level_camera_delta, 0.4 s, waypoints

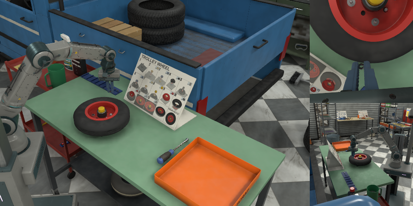R -236 917 1448, 0 100 2, -100 0 -1, 9. Base. Camera 1939, 1 57 82, 100 -1 0

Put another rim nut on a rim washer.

R507492419499425500491 B500500500
